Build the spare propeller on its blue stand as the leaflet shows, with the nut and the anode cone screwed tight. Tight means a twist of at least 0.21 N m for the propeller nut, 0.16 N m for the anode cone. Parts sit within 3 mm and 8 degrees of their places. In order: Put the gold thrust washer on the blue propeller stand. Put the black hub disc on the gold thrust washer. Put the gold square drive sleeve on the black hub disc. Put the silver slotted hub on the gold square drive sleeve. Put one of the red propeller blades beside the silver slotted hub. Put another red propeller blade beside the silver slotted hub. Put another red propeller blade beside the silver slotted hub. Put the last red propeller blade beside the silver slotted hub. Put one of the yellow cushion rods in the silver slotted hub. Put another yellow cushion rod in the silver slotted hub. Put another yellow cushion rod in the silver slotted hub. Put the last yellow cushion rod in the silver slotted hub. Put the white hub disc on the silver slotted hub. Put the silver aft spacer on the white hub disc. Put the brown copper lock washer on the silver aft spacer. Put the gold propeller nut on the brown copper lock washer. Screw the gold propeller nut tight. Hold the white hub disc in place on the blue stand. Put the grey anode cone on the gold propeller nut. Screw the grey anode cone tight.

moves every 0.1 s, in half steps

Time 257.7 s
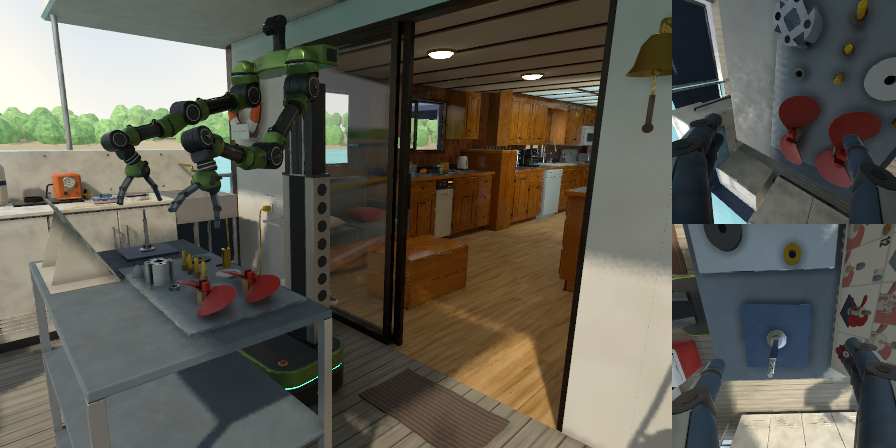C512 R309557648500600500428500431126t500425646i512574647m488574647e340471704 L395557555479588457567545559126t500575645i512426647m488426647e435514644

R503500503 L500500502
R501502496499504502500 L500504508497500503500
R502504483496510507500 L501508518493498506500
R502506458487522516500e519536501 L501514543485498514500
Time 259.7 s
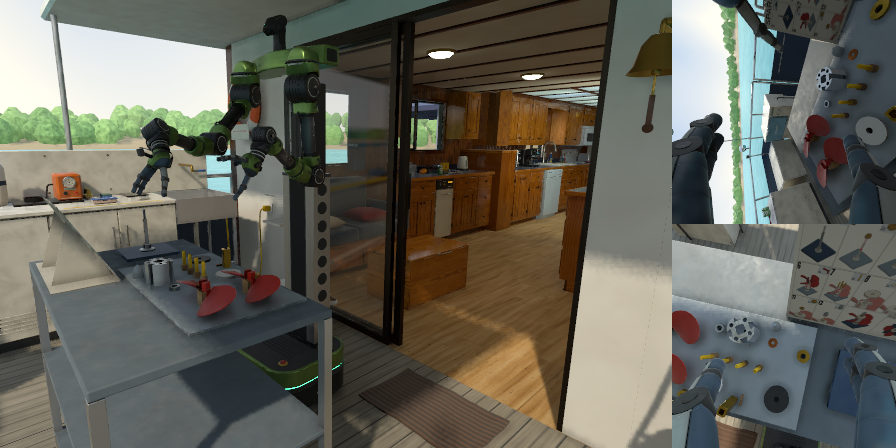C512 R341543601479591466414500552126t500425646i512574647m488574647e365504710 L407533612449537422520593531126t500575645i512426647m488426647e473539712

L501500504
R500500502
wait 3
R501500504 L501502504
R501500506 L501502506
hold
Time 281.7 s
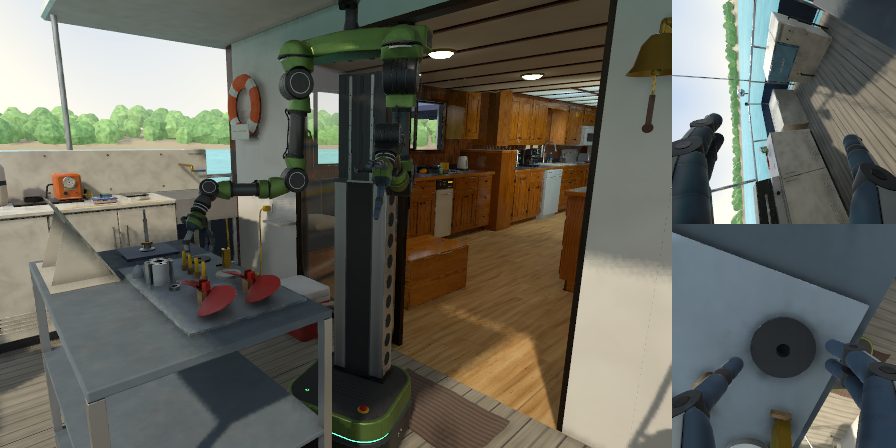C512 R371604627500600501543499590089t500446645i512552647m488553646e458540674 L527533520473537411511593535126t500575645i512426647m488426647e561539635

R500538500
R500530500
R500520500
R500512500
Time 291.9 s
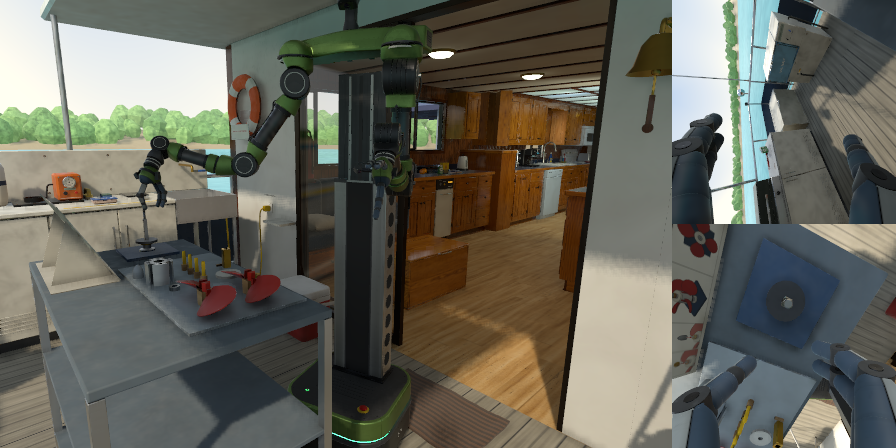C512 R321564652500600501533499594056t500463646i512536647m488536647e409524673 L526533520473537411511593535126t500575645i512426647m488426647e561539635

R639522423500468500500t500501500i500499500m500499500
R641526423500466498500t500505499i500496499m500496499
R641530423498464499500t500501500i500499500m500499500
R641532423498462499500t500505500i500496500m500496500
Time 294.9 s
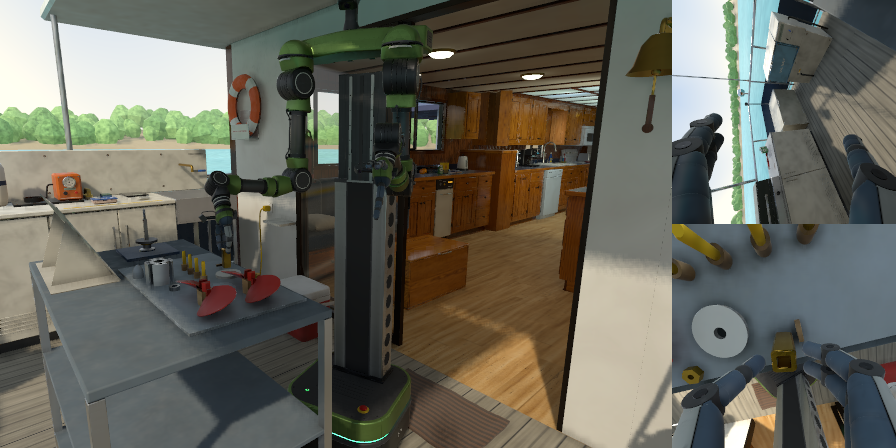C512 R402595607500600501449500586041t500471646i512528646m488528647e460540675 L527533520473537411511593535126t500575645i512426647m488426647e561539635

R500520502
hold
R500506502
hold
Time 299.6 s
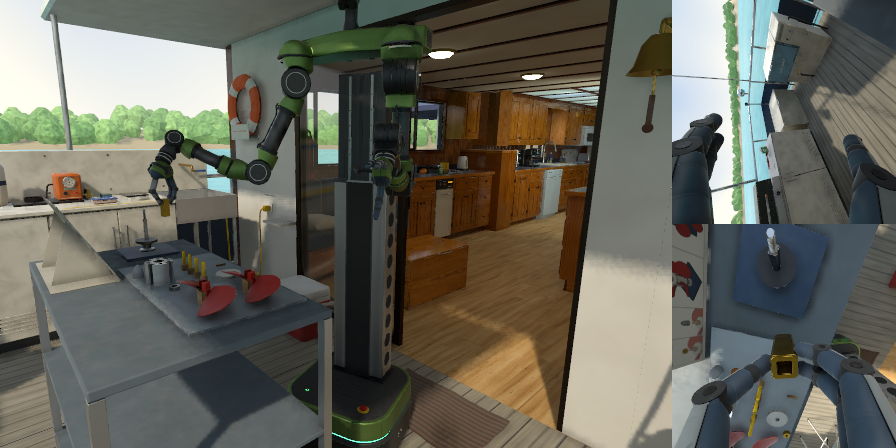C512 R331557646502600500553499585022t500481645i512519646m488519646e422531671 L526533520473537411511593535126t500575645i512426647m488426647e561539635

R380458572500542502500
R386462570502540501500
R400472561500534502500t500515495
R416480552500528502500
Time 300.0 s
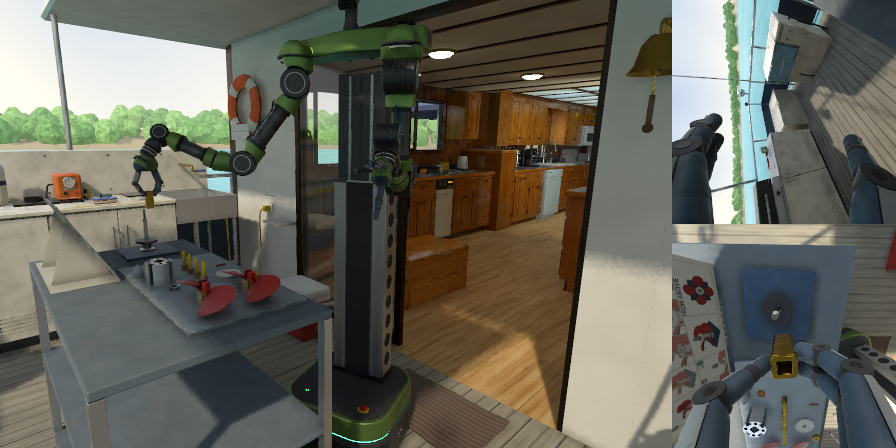C512 R312551657502600500570499571022t500481645i512519646m488519646e407523673 L526533520473537411511593535126t500575645i512426647m488426647e561539635

R443492535500520502500
R463500524500514502500
hold
R495502505
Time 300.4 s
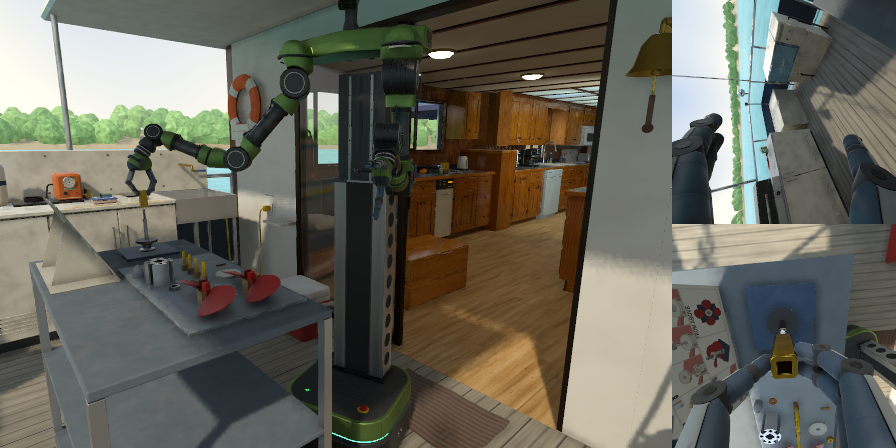C512 R306551661502600500576499566022t500481645i512519646m488519646e401518674 L526533520473537411511593535126t500575645i512426647m488426647e561539635

hold
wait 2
R502502500500498500500
R502506500502496500500
R502514500
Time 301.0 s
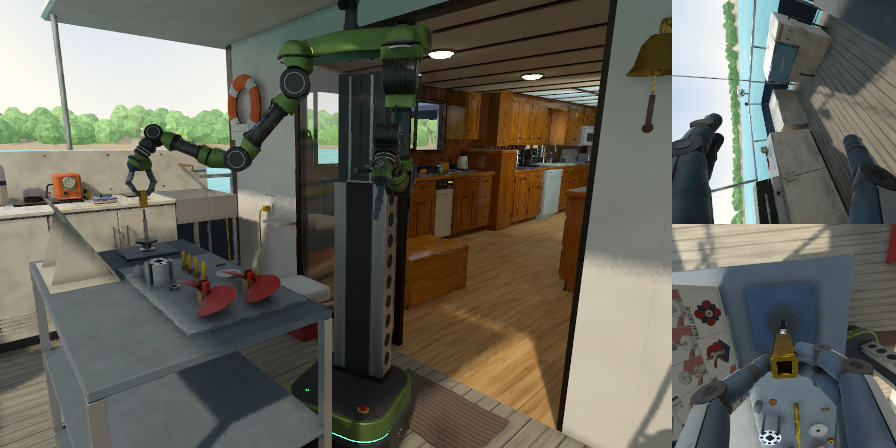C512 R306552661501600500575499566022t500481645i512519646m488519646e401518674 L526533520473537411511593535126t500575645i512426647m488426647e561539635

R502520500
R504530499500498502500
R504538499
R504544499
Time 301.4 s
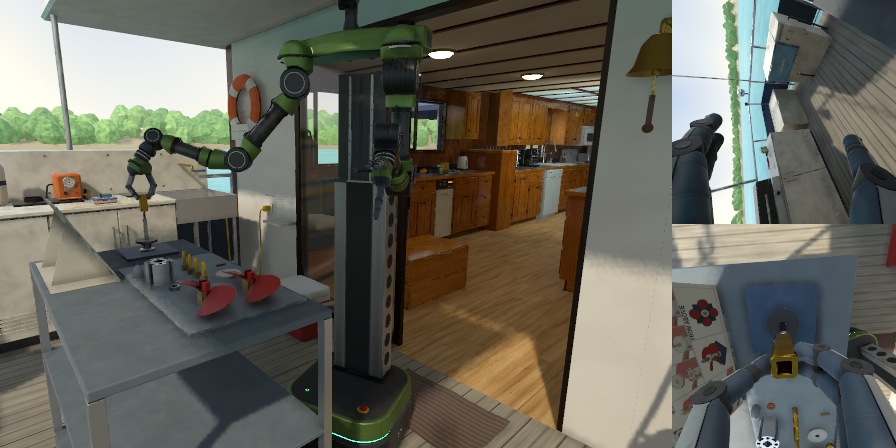C512 R306556661501600501574499567022t500481645i512519646m488519646e402519674 L526533520473537411511593535126t500575645i512426647m488426647e561539635

R502544501
R502540501
R502536501
R502536501
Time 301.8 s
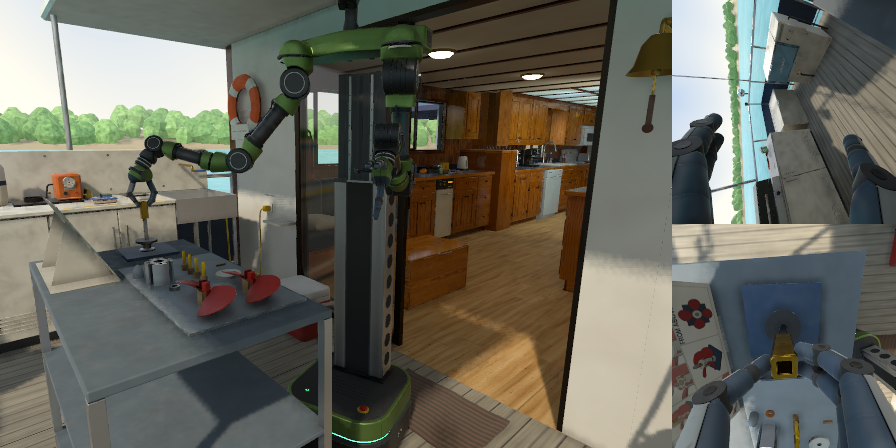C512 R306563661501600501574499567022t500481645i512519646m488519646e404520674 L526533520473537411511593535126t500575645i512426647m488426647e561539635

R502542501
R502556501
R502570500
R502580500
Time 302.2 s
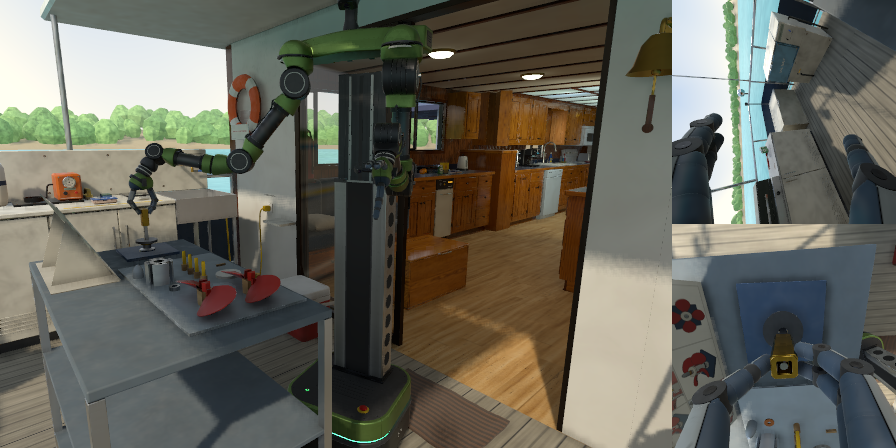C512 R306572661501600501574499567022t500481645i512519646m488519646e404521674 L526533520473537411511593535126t500575645i512426647m488426647e561539635

R502580500
R504566501
R504546501
R504524501
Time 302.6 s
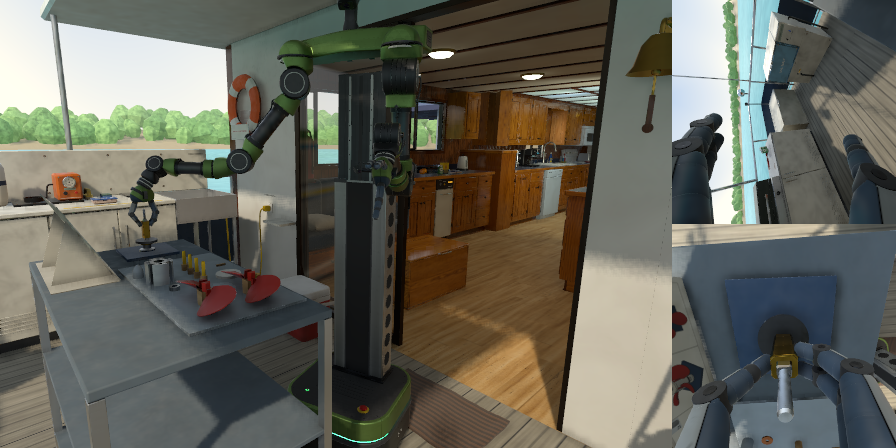C512 R306583661501600501574499567022t500481645i512519646m488519646e404521674 L526533520473537411511593535126t500575645i512426647m488426647e561539635

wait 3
R502500500t500511497i500490497m500490497
Rt500504499i500497499m500497499
Rt500499500i500501500m500501500
Rt500498500i500502500m500502500
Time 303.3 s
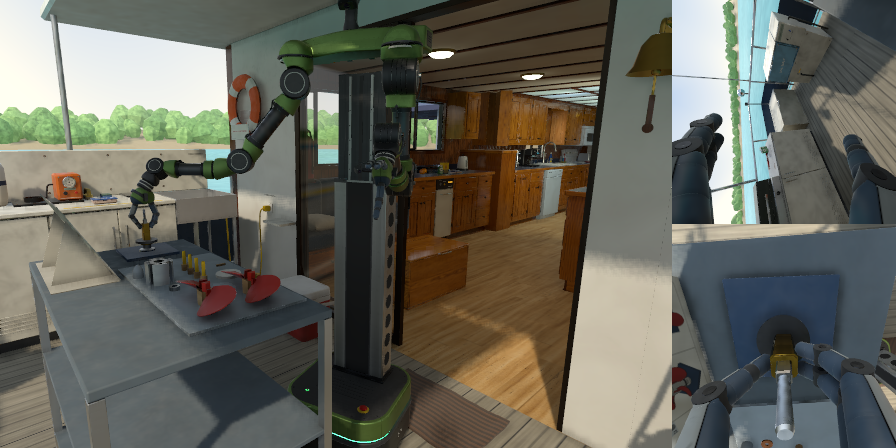C512 R306585661501600501574499567024t500479646i512520646m488520647e404521674 L526533520473537411511593535126t500575645i512426647m488426647e561539635

Rt500497500i500503500m500503500
Rt500496500i500504500m500504500
Rt500493500i500507500m500507500
Ri500505500
hold
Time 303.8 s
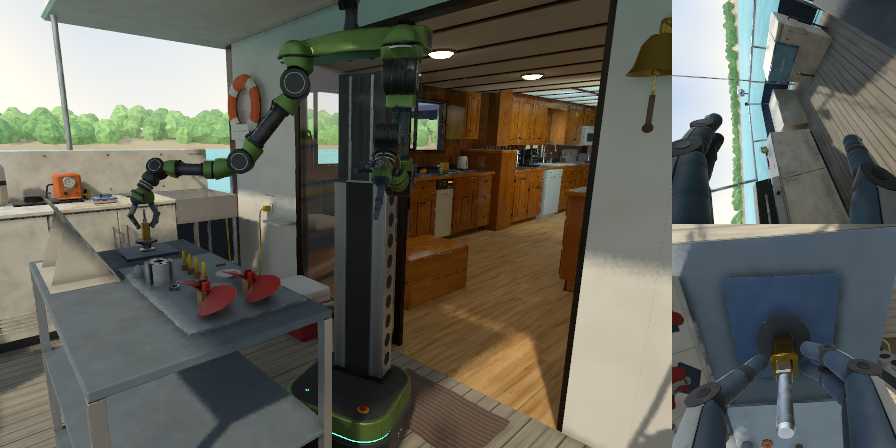C512 R306585661501600501574499567037t500472646i512527647m488526647e404521674 L526533520473537411511593535126t500575645i512426647m488426647e561539635

hold
R502500501
R502492501
R502478501
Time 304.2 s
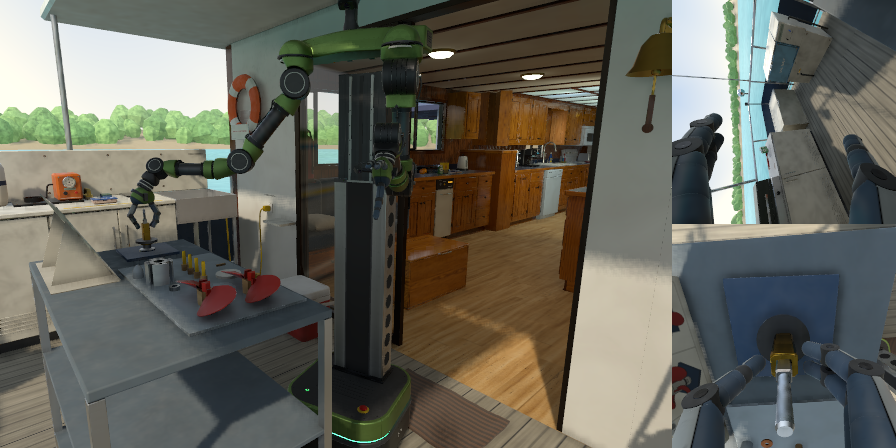C512 R306584661501600501574499567040t500471646i512528647m488528647e404521674 L526533520473537411511593535126t500575645i512426647m488426647e561539635

R502456501
R502434501
R502414500
R502408500
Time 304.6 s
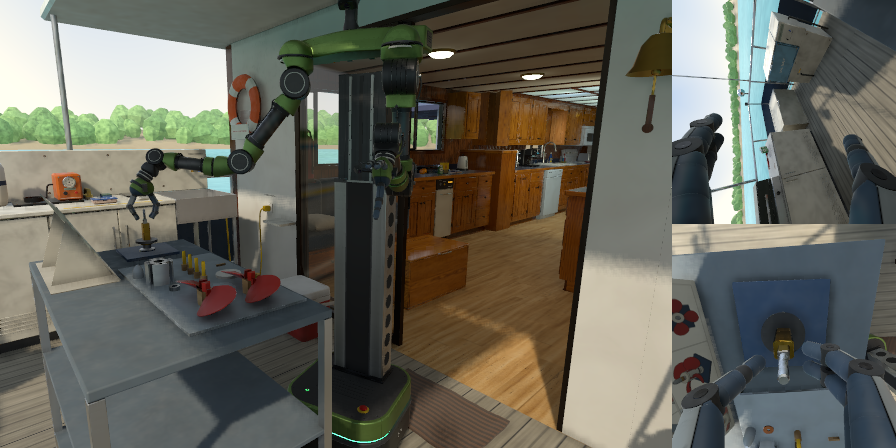C512 R306573661500600501574499567040t500471646i512528647m488528647e405521674 L526533520473537411511593535126t500575645i512426647m488426647e561539635

R502422500
R502444501500500498500
R502468501
hold
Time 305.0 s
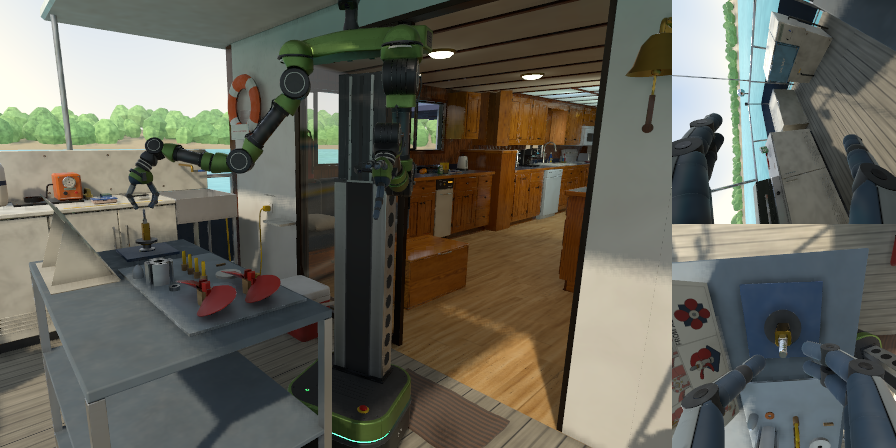C512 R306564661501600501574499567040t500471646i512528647m488528647e404520674 L526533520473537411511593535126t500575645i512426647m488426647e561539635

hold
hold
hold
R508496490500496500500t500496500i500504500m500504500
R516490473500490500500t500488500i500513500m500512500
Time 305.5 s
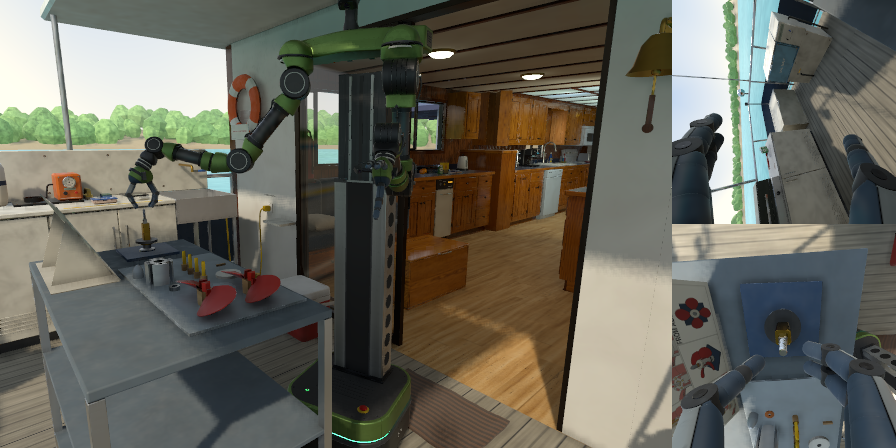C512 R306564661501600501574499567041t500470646i512528647m488529647e404520674 L526533520473537411511593535126t500575645i512426647m488426647e561539635

R533492442500476500500t500480500i500520500m500520500
R548500413500466500500t500477500i500524500m500524500
R562510387500454500500i500517500
R571518373498448500500
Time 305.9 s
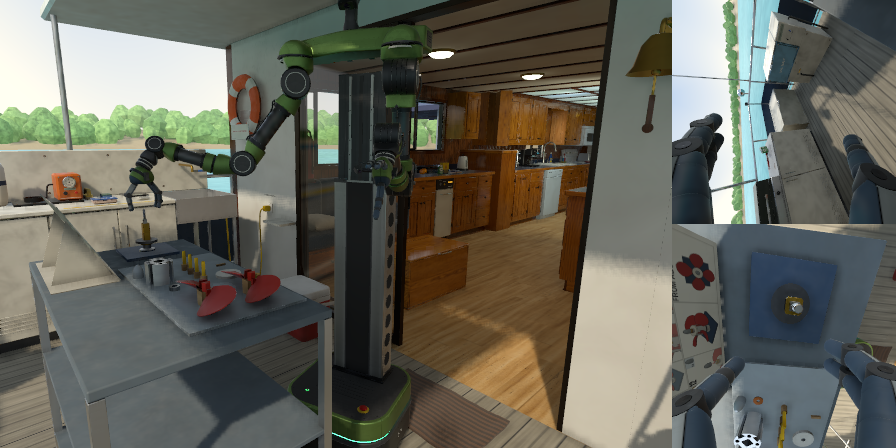C512 R312563649501600501562499579087t500448646i512552647m488552647e407523670 L526533520473537411511593535126t500575645i512426647m488426647e561539635

R575522365498446500500
R577526365498444500500
R575528365500444500500
R576532367498444500500
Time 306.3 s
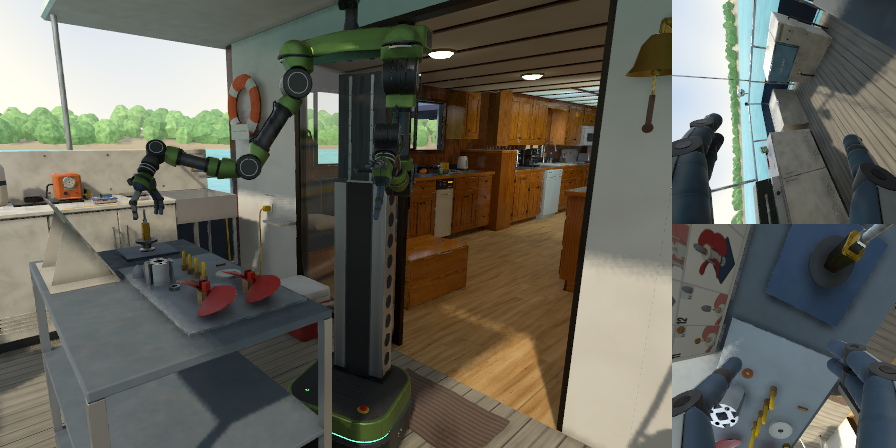C512 R325567627500600501534499594093t500445646i512555647m488555647e413526664 L526533520473537411511593535126t500575645i512426647m488426647e561539635

R574534368498444499500
R576536367498444499500
R574536368498444499500
R574538368498444500500
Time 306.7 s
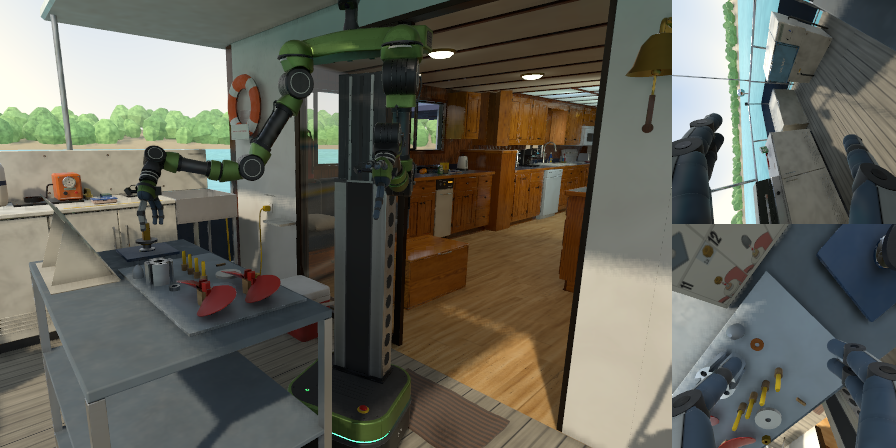C512 R338573602500600501499499600094t500444646i512555647m488555647e416526656 L526533520473537411511593535126t500575645i512426647m488426647e561539635

R574538368498444500500
R574540368498444500500
R571542373498446500500
R568544379498448499500
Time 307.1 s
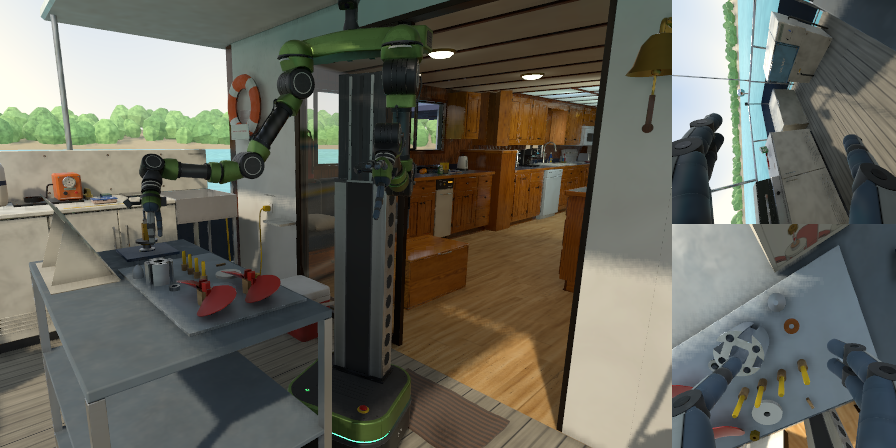C512 R350580581500600500468499595094t500444646i512555647m488555647e417523647 L527533520473537411511593535126t500575645i512426647m488426647e561539635

R558542396498456499500
R549540417500466498500
R533534444500476500500
R520526466498486500500
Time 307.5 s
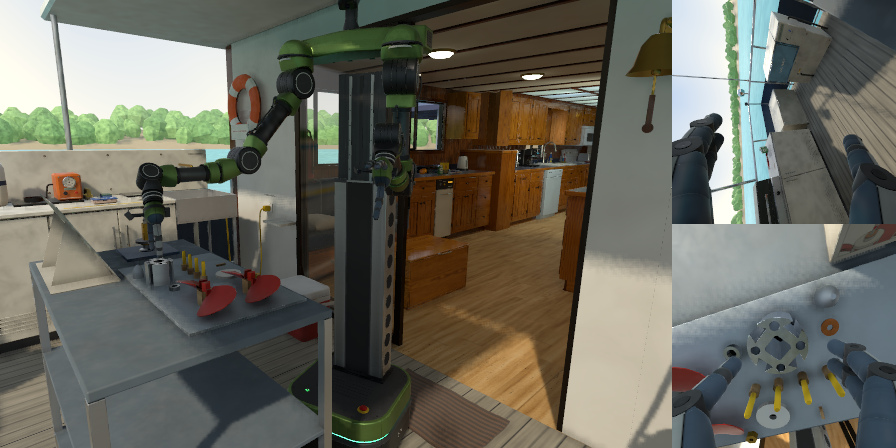C512 R358586567500600501450500587094t500444646i512555647m488555647e415518638 L526533519473537411511593535126t500575645i512426647m488426647e561539635

R511516485498492500500
hold
hold
hold
R500512502
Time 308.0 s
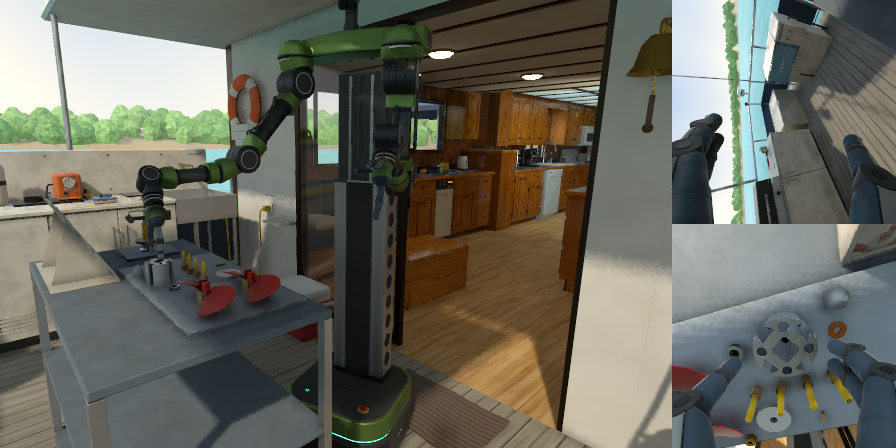C512 R359588566500600500448500586094t500444646i512555647m488555647e414517636 L527533520473537411511593535126t500575645i512426647m488426647e561539635

R500522502
R500534502
R499538502
R500540502
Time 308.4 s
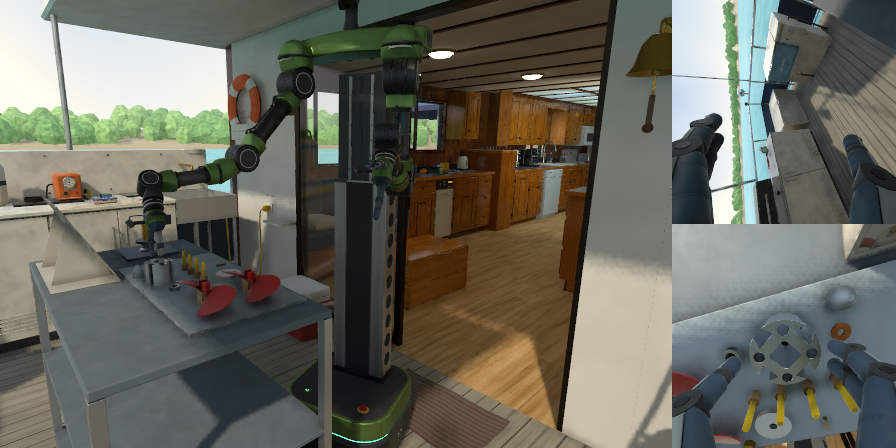C512 R359592566500600500448500586094t500444646i512555647m488555647e413516635 L527533520473537411511593535126t500575645i512426647m488426647e561539635

R501538504
R503530503
R500520502
hold
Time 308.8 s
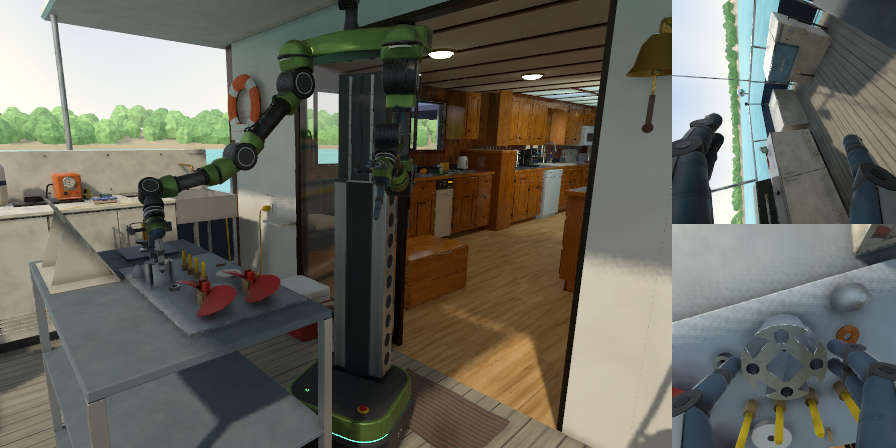C512 R359598566500600500448500586094t500444646i512555647m488555647e412515634 L526533520473537411511593535126t500575645i512426647m488426647e561539635

hold
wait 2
Rt500504500i500496500m500496500
hold
Rt500504500i500496500m500496500
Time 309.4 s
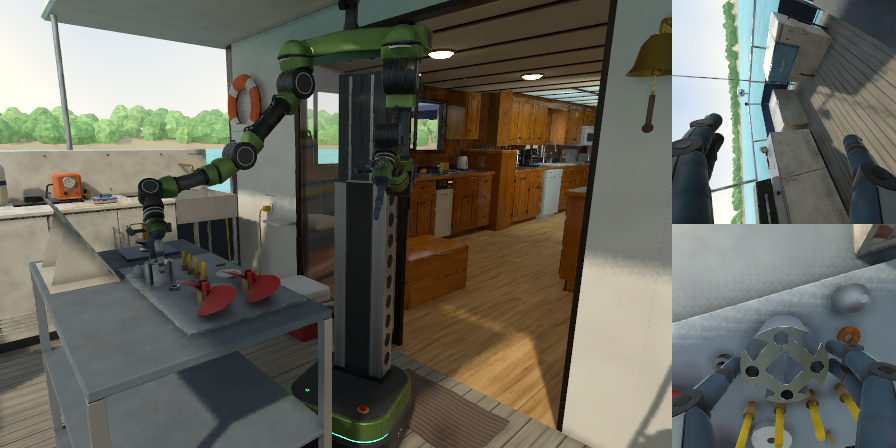C512 R358598566500600500448500586089t500447646i512552647m488553647e412514634 L526533520473537411511593535126t500575645i512426647m488426647e561539635

Rt500504500i500496500m500496500
Rt500505500i500496500m500496500
Ri500495500m500495500
Rt500499500i500495500m500495500
Rt500499500i500500499m500495500
Rt500506500i500496500m500496500
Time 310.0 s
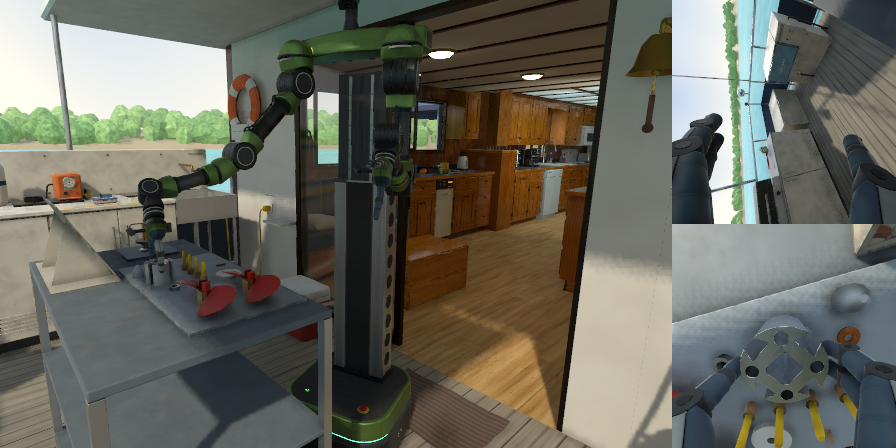C512 R358598566500600500448500586081t500450646i512548646m488547647e412514634 L526533520473537411511593535126t500575645i512426647m488426647e561539635

Rt500519499i500489500m500489500
Rt500529496i500480499m500481499
Rt500530495i500478498m500478498
Rt500530494i500476497m500476497
hold
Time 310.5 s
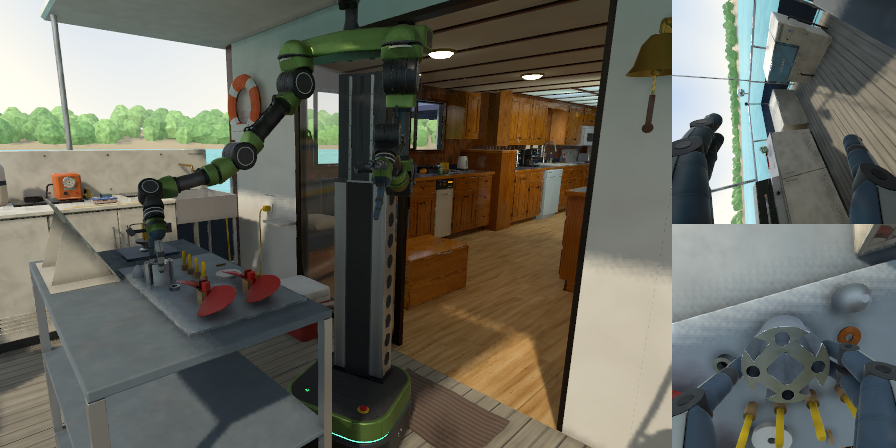C512 R359598566500600500448500586076t500454645i512547646m488547647e412514634 L527533519473537411511593535126t500575645i512426647m488426647e561539635

R500498502
R500492502
R500480502
R500464502
R502456501
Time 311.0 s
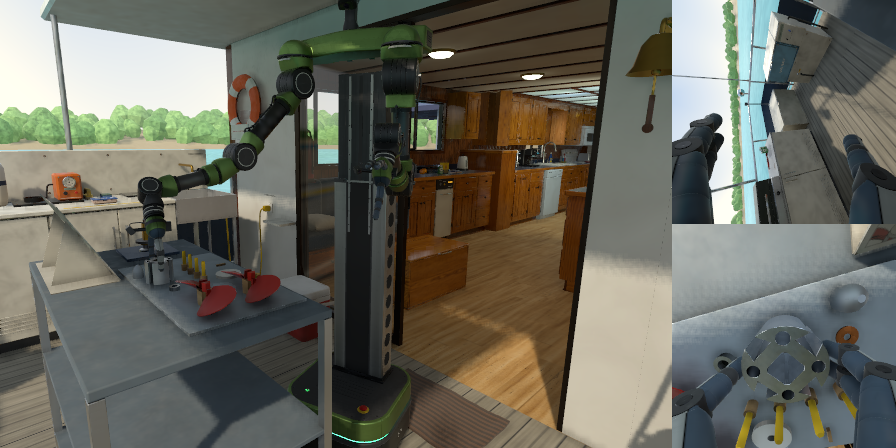C512 R358596566500600500448500586076t500454645i512547646m488547647e412515635 L526533519473537411511593535126t500575645i512426647m488426647e561539635

R502456501
R502468501
hold
hold
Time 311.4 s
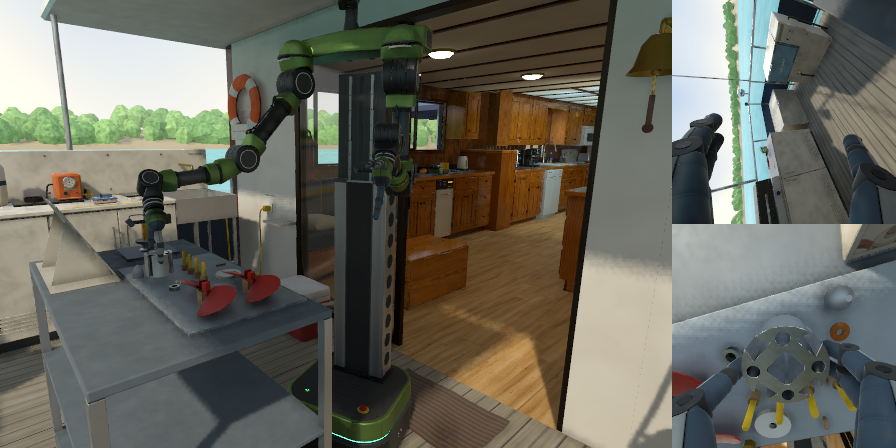C512 R359591566500600500448500586076t500454645i512547646m488547647e414517636 L526533520473537411511593535126t500575645i512426647m488426647e561539635

hold
hold
hold
R499486511500502500500
R491472523500504500500
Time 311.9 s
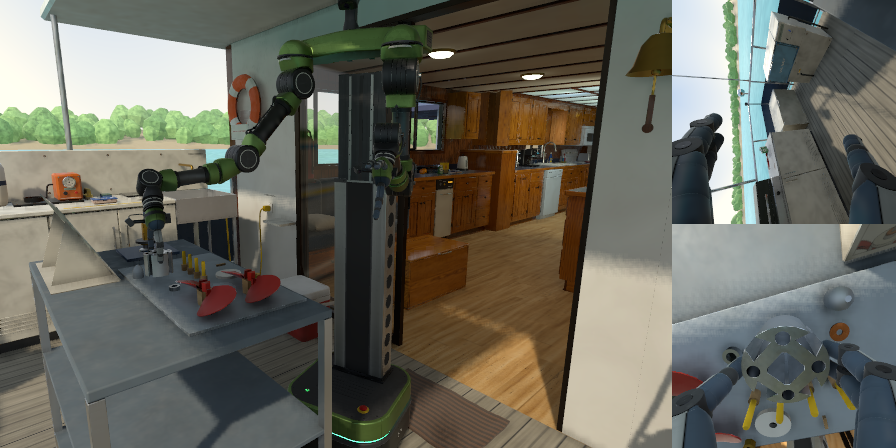C512 R358590566500600500449500586076t500454645i512547646m488547647e414517636 L526533520473537411511593535126t500575645i512426647m488426647e561539635

R476452552500510502500
R461438580500514502500
R447428606500520500500
R436424622500522500500
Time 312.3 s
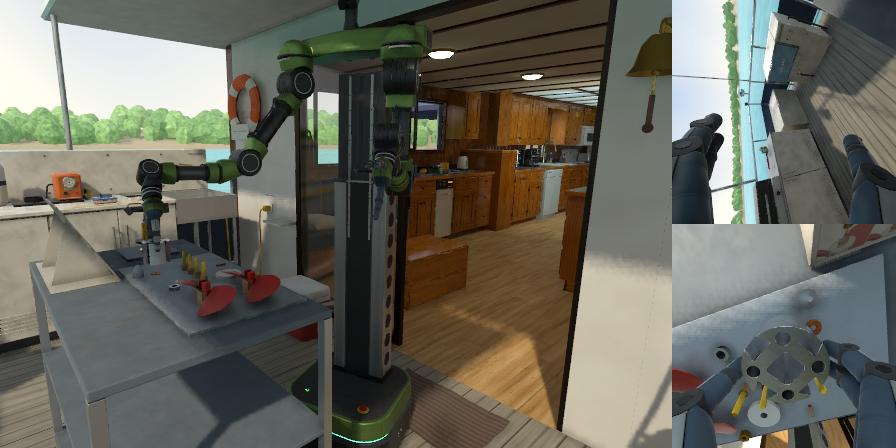C512 R354583574499600500453500588076t500454645i512547646m488547647e415521643 L526533519473537411511593535126t500575645i512426647m488426647e561539635

R432426629500526500500
R431428633500526500500
R431430633500526500500
R431432635502526501500
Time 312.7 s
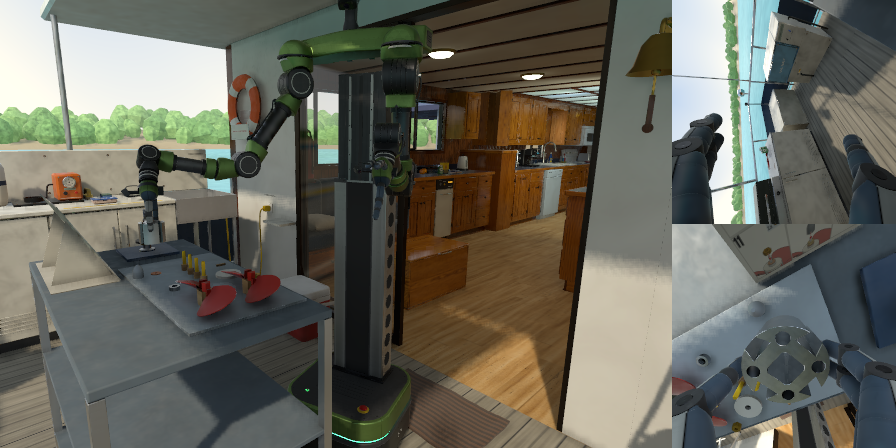C512 R342572595500600499466501594076t500454645i512547646m488547647e413523652 L526533520473537411511593535126t500575645i512426647m488426647e561539635

R431436635502526501500
R429436636502528501500
R430438638500528500500
R428440638500528500500
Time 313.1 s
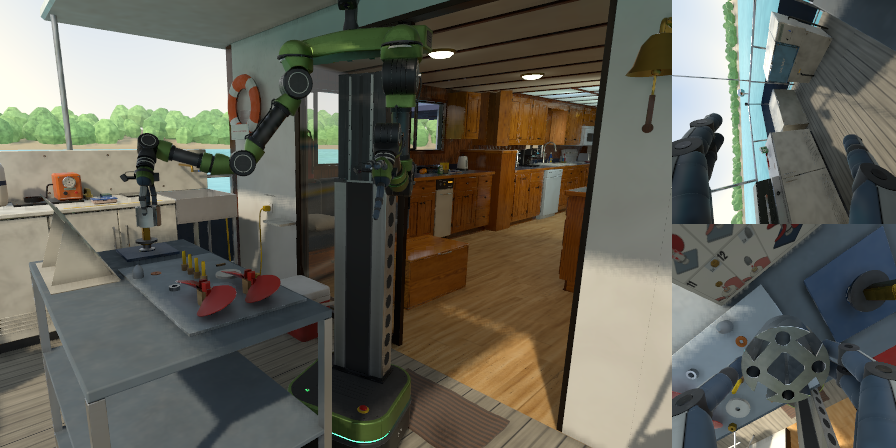C512 R328560619499600500483500599076t500454645i512547646m488547647e407521660 L526533520473537411511593535126t500575645i512426647m488426647e561539635

R428444640500526500500
R428448638502526501500
R429452636502524501500
R434460630502524501500
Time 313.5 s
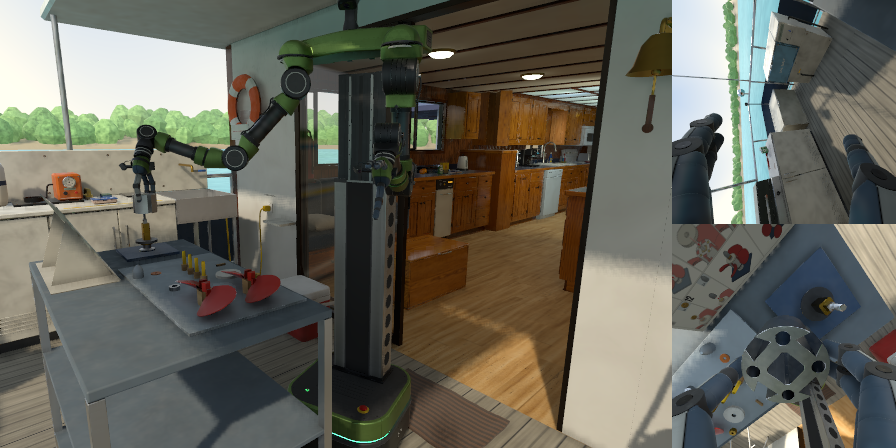C512 R316552642499600500498500600076t500454645i512547646m488547647e400517669 L526533520473537411511593535126t500575645i512426647m488426647e561539635

R443474616502520501500
R454488596500516502500
R469502566500510502500
R483510539500506502500
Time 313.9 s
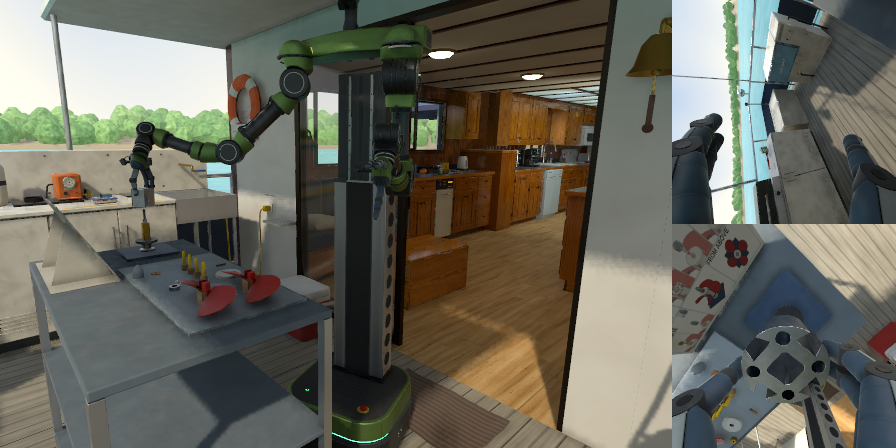C512 R307550658499600500508500600076t500454645i512547646m488547647e394511676 L526533520473537411511593535126t500575645i512426647m488426647e561539635

R494510518
hold
hold
hold
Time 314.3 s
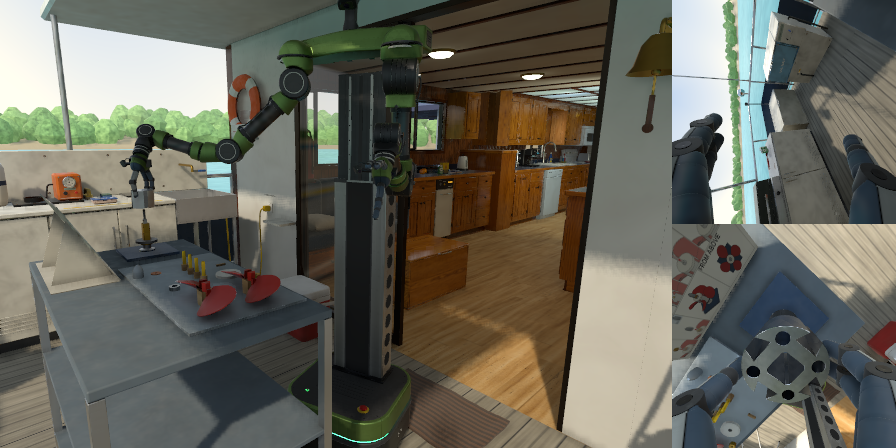C512 R306552661499600501509499600076t500454645i512547646m488547647e393511677 L526533520473537411511593535126t500575645i512426647m488426647e561539635

hold
hold
hold
R504494499
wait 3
R504502501500502498500
R504512501
R504532501
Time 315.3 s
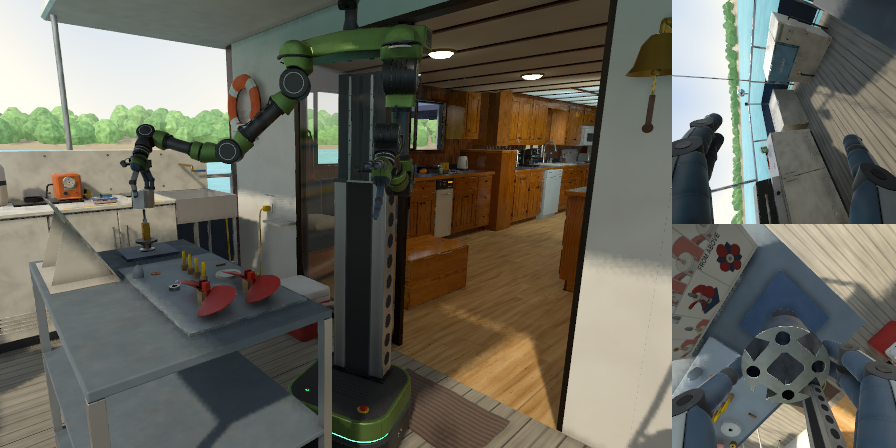C512 R306552660499600501509499600076t500454645i512547646m488547647e393511677 L526533520473537411511593535126t500575645i512426647m488426647e561539635

R504548501
R504560501
R504562501
R504552501
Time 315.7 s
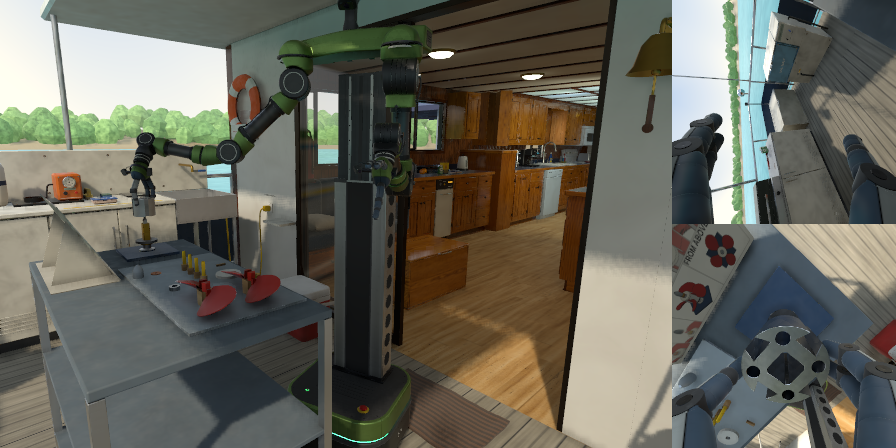C512 R306561661500600501510499600076t500454645i512547646m488547647e394512677 L526533520473537411511593535126t500575645i512426647m488426647e561539635

R504536501
R502518501
hold
hold
